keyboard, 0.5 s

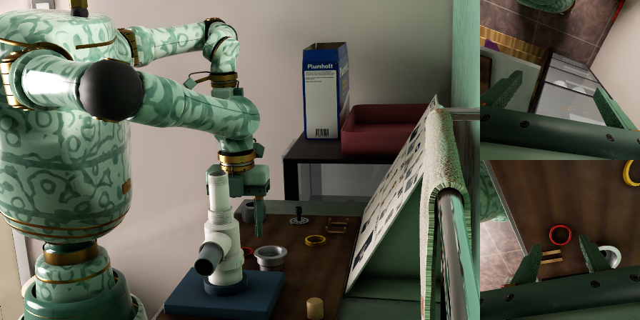R -26 447 1160, -1 100 0, 97 1 -23, 58. L -54 360 1588, 0 100 0, 14 0 99, 110. Base. Camera 514, -2 26 97, 100 6 0

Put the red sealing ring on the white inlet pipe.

R> d1 f16
